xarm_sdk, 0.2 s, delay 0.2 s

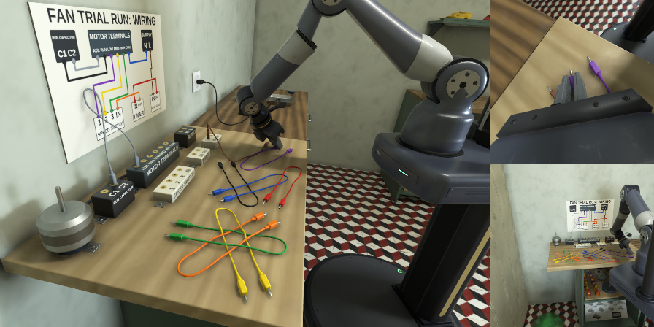R 417 -248 16, -55 -34 -76, -53 85 1, 10. Base. Camera 649 649 388, -12 -89 -44, -99 10 6
arm.set_servo_cartesian([416.6, -248.4, 16.1, 179.4, -40.1, -147.4])
arm.set_gripper_position(76)
base.move(0.0, 0.0, 0.0)

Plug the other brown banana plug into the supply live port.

arm.set_servo_cartesian([432.1, -256.3, 37.3, 181.0, -38.8, -139.1])
arm.set_gripper_position(0)
base.move(0.0, 0.1, 0.0)
